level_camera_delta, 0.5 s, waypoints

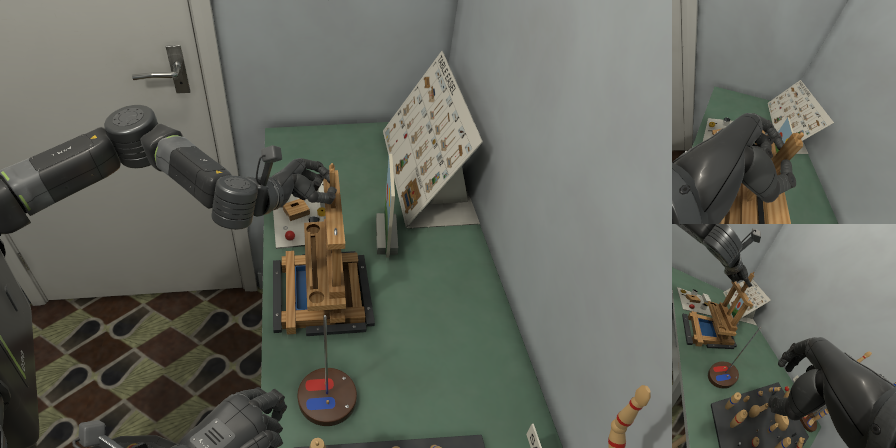R -107 711 330, 28 91 32, 60 -42 68, 46, tips 15 16 124, 24 77 125, 6 77 125, -10 40 66, -21 39 59. L -3 704 806, 89 45 10, 12 -2 -99, 8, tips 17 -30 107, 18 -61 108, 6 -45 62, -10 -43 56, -22 -42 51. Base. Camera 1021, 0 71 71, 100 0 0

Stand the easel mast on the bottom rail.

R500500500500500500499t500500500i500500500m500500500r500500500l500500500 L500500500500500500507t499506500i499494500m500501501r500500500l500500500 B500500500
